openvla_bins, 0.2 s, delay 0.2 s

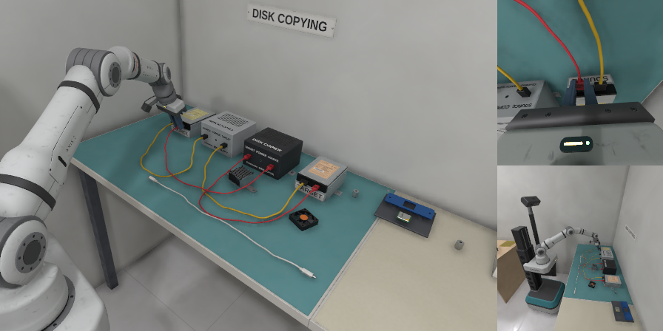R -265 -154 1277, 15 65 74, -78 -38 49, 14. Base. Camera 637, 7 -84 -54

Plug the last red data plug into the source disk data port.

131 126 131 128 128 128 0 128 128 128
